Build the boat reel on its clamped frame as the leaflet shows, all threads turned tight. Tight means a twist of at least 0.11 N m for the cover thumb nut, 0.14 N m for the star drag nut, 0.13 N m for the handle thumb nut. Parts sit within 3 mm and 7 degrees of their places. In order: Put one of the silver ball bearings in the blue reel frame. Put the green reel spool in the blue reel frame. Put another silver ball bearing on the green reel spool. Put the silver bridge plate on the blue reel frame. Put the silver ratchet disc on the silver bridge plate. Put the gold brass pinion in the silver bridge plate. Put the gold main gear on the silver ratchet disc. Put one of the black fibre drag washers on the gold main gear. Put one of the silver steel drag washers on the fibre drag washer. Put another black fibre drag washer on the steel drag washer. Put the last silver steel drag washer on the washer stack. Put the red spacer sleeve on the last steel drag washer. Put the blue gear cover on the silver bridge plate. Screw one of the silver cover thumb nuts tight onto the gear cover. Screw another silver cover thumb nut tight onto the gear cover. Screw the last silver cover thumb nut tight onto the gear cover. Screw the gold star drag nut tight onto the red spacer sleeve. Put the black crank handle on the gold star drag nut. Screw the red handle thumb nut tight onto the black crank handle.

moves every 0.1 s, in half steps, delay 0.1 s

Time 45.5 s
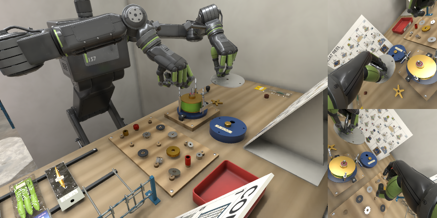C530 R504559381500600500592500460016t517525606i517569608m506543574r490540566l479539559e411521363 L546559420501600495463505593000t515460624i524447625m506443626r490457556l478458551e538537517

L405478495496506498500
L406494497
L409506497497504500500
L422510498
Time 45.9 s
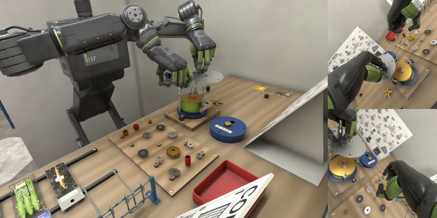C530 R504559381500600500592500460016t517525606i517569608m506543574r490540566l479539559e411521363 L527556419502600493466507594000t515460624i524447625m506443626r490457556l478458551e539535515

L443510500498502501500
L464506499
Li499501500m500508496
hold
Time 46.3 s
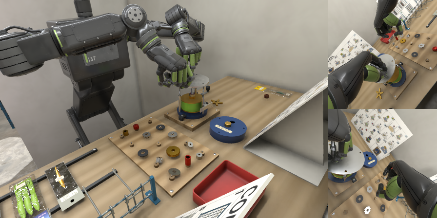C530 R504559381500600500592500460016t517525606i517569608m506543574r490540566l479539559e411521363 L516559419502600492467508594000t515460624i524447625m506443626r490457556l478458551e539537511

hold
hold
hold
L497498502496498498500
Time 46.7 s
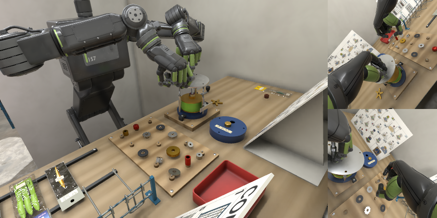C530 R504559381500600500592500460016t517525606i517569608m506543574r490540566l479539559e411521363 L516559419501600492467508594000t515460624i523447625m506443626r490457556l478458551e539537511

L497502502493496497500
L497502502493494500500
L497502502493494500500
hold
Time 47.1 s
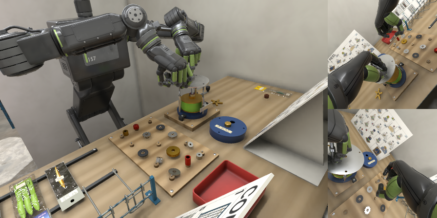C530 R504559381500600500592500460016t517525606i517569608m506543574r490540566l479539559e411521363 L516560419502599488464512593000t515460624i523447625m506443626r490457556l478458551e539538513

hold
hold
hold
Lt498493497m499507496
hold
